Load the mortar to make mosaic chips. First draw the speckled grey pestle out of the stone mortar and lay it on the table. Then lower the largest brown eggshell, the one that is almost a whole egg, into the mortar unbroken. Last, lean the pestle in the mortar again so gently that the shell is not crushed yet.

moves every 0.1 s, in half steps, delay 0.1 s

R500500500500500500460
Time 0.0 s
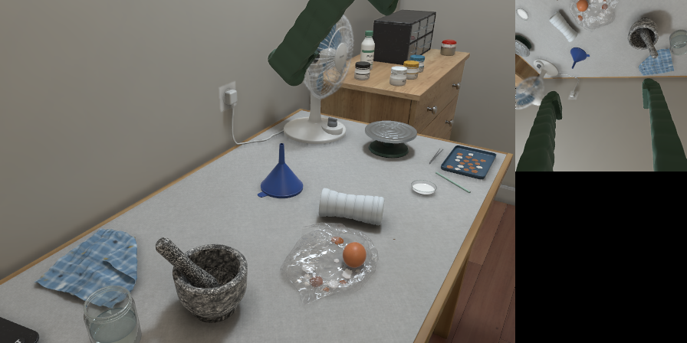C529 R516528373474572565429531437140e612407314

R496504505500500500460
R486512511497502501460
R479524517494506504500
R475532519488512506460
R475536519483518508460
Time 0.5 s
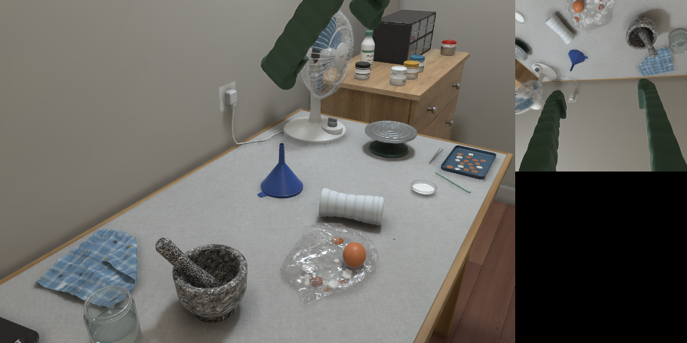C529 R512532376476574562425526439117e604406315

R477536516480520510460
R481534513477522511460
R481532511474524512460
R481532513476524513462
R481534513476522513500
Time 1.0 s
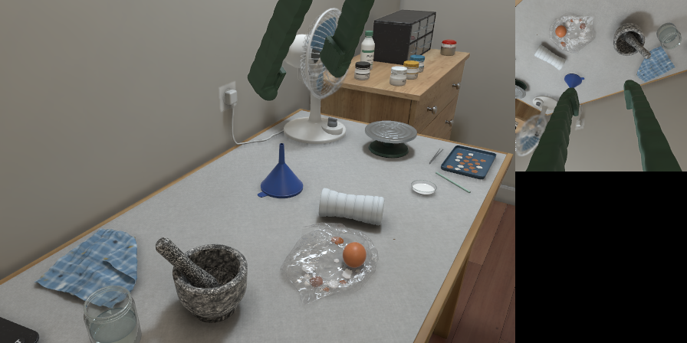C529 R506542380480584550411506454072e592407319

R481534511477522511500
R481534511477524511500
R482536509474524512500
R482534509474524512500
R481532511476524513500
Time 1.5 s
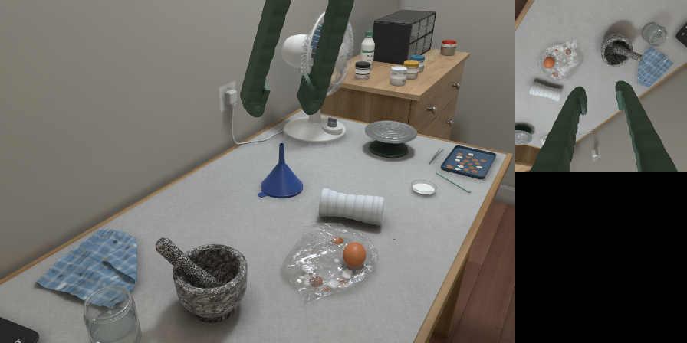C529 R501552383479593531403486479052e582410326

R481536508476522513500
R481536508477522511500
R482534509475524510500
R481534508474524512500
R481534508476524513500
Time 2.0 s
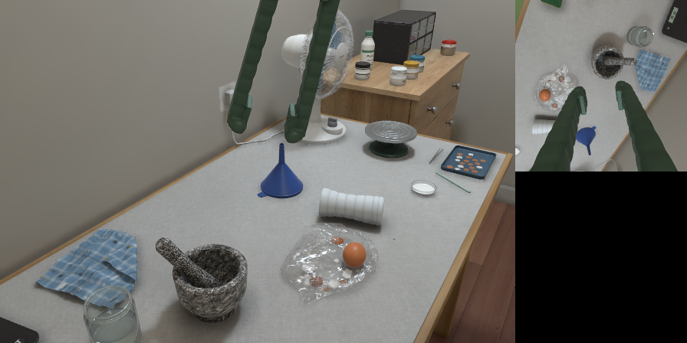C529 R496561386475596516403474503052e574414335

R482534509476524513500
R483536508476524513500
R481536508476524513500
R479534508475524510500
R481532507474524512500
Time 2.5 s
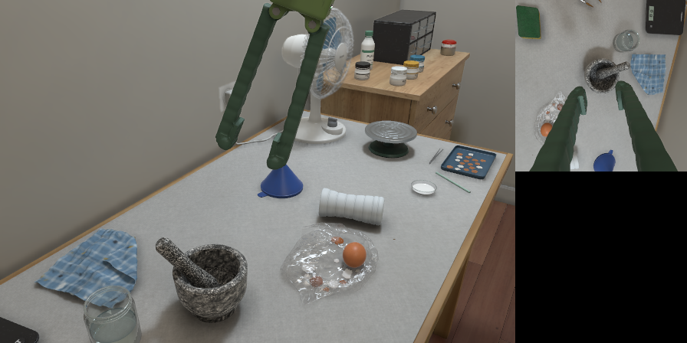C529 R490572389466594499412468534052e567420347

R481534508476524513500
R481534508476524513500
R479534508476524513500
R479534508476524513500
R481534507474524512500
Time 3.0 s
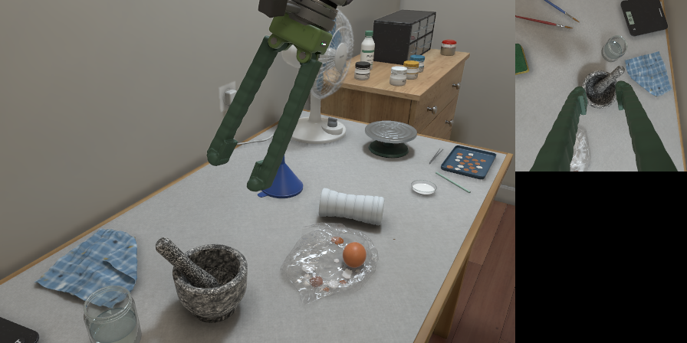C529 R485581390455588488425469558052e561429361

R481534507475524510500
R480534506477524511500
R480534506476526513500
R481532507476526513500
R481532508476524513500
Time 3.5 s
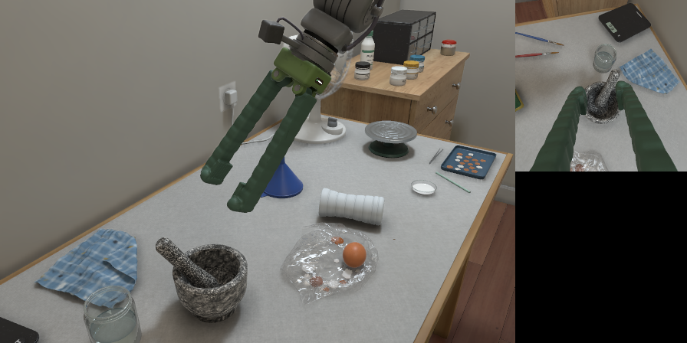C529 R480590392442579480444479580052e557440373

R480534506476524513500
R480534506476524513500
R480534506477524511500
R478534505477524511500
R477534502477524511500
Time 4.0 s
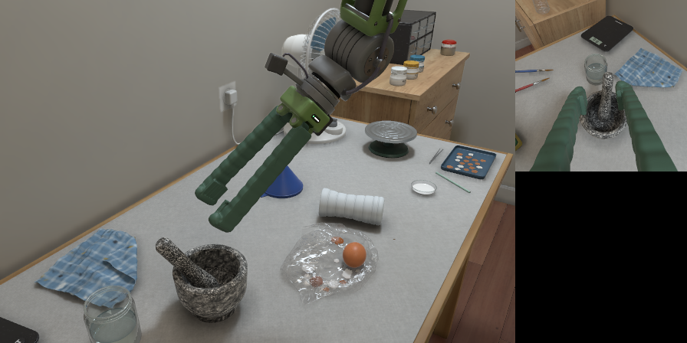C529 R473601394428566478468496594052e553454385

R477538502480520510500
R475540501482516509500
R476534500488512506500
R481526498495506502500
R488514497499502502500
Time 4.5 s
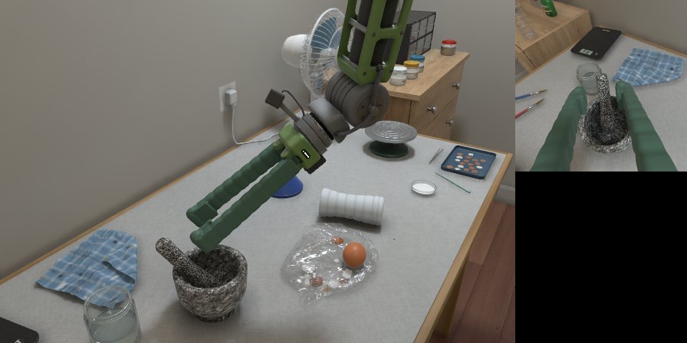C529 R467609394422559479478506597052e549467390

R496506500
hold
hold
R492508498
R484518497
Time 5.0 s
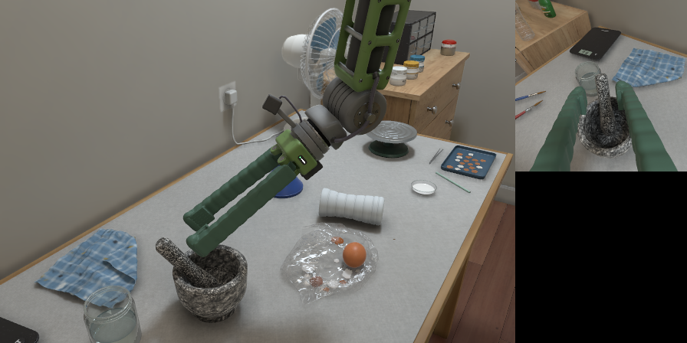C529 R467610394422559479478505597052e547469390

R474528494
R469532494
R468534494
R470534493
R474526494
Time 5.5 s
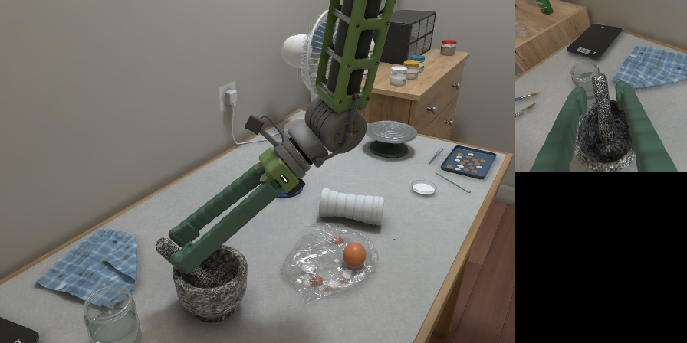C529 R459619392422559479478505597052e541478389

R482518496
R492508498
hold
R500500500
R500500500500500500460
R500500500500500500460
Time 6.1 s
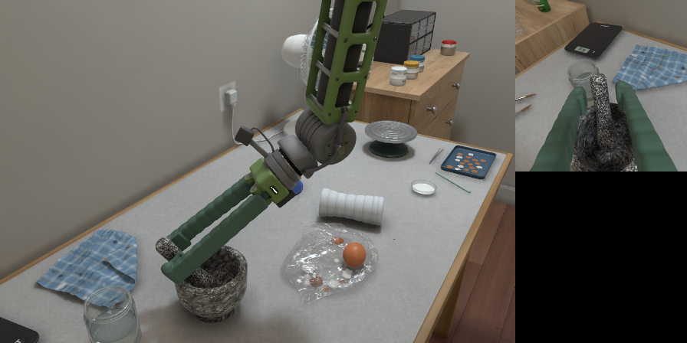C529 R456622392422559479478505597052e539480389

R500500500500500500460
hold
hold
R500500500500500500460
R500500500500500500460
R500500500500500500467
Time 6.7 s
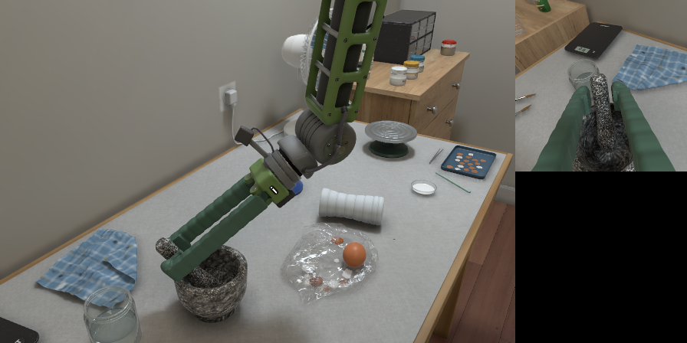C529 R456622392422559479478505597024e539480389

hold
hold
hold
hold
hold
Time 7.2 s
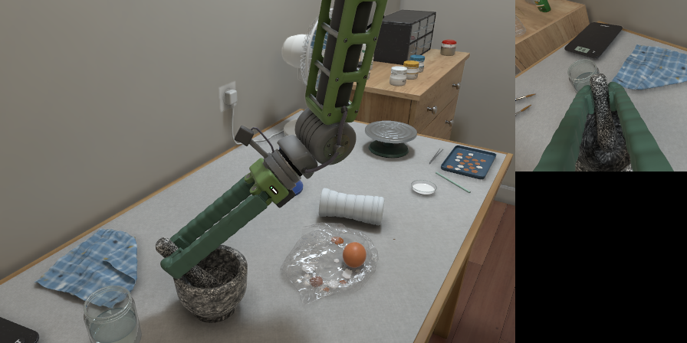C529 R456622392422559479478505597023e539480389

hold
R497488501
R494472499
R487454498
R486440498
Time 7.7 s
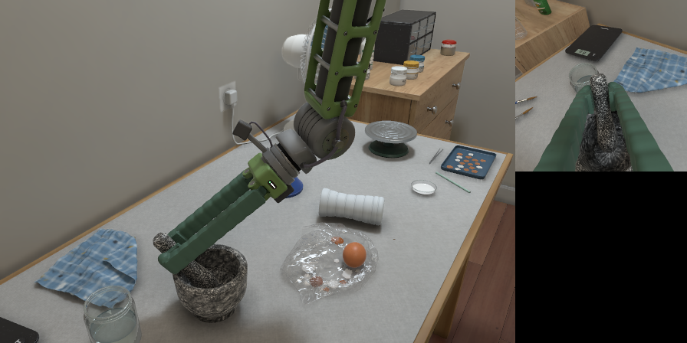C529 R454615392422559479478505597023e540476387

R486434498
R488434501501498498500
R501450516507488494500
R518470533513480491500
R529490542516474490500
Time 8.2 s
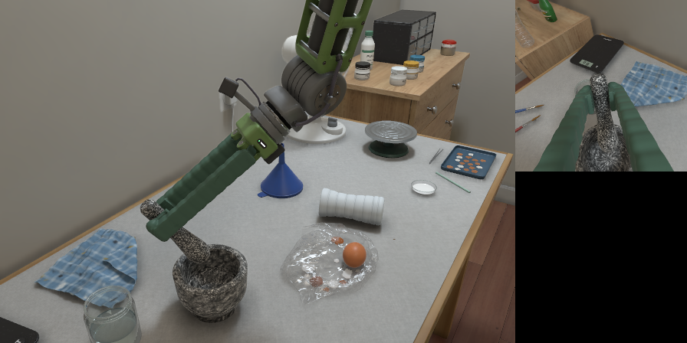C529 R454602395426563477471501596023e544463383

R530504540517474488500
R529514536518474486500
R530518534519472487500
R530520534519472487500
R528520533520474485500
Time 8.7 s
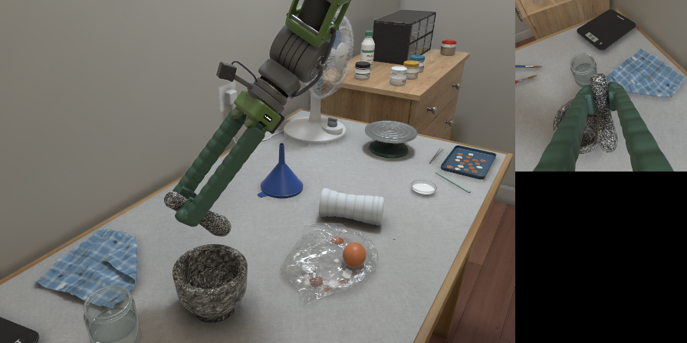C529 R463606406443577470444491582023e547465387

R528522531520474485500
R528524531519472487500
R528526531519472487500
R528526531519474487500
R527528528519474487500
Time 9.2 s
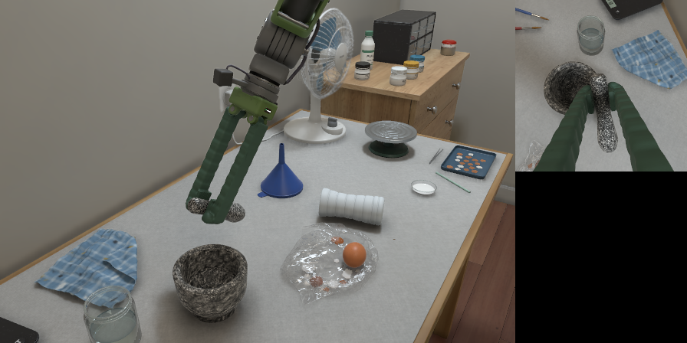C529 R470613414459587471425486565023e545469388

R525530527519472487500
R523532526520472485500
R523532526520474485500
R523534526519474487500
R522536524519472487500
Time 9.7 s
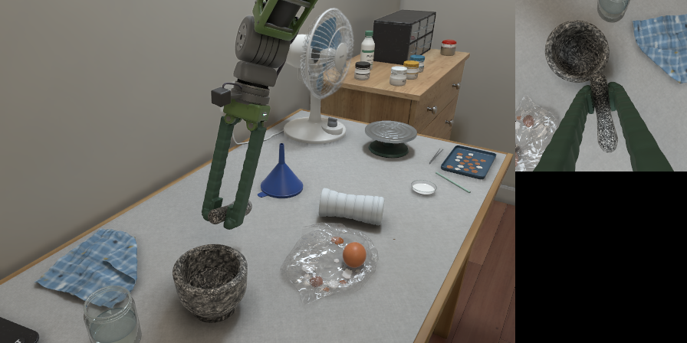C529 R478623422479596480408488538023e541475388

R519538520520472485500
R516538518522472486500
R514540518521472488500
R513542515519474487500
R510542511517476488500
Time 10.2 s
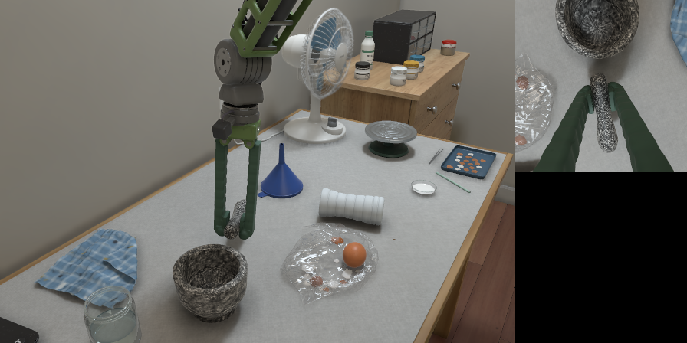C529 R482634426494600492401495513023e535482385

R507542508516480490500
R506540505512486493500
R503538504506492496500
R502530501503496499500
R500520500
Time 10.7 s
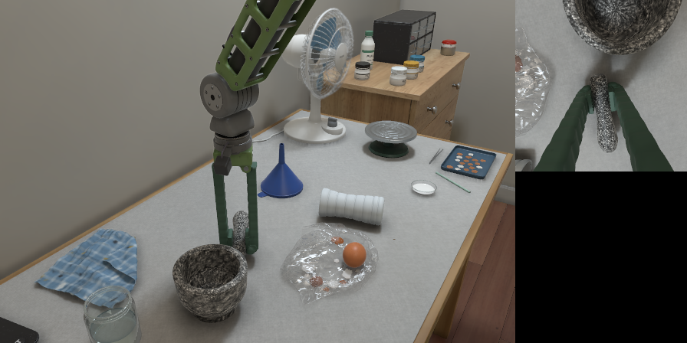C529 R483645428500600500400500501023e531491384

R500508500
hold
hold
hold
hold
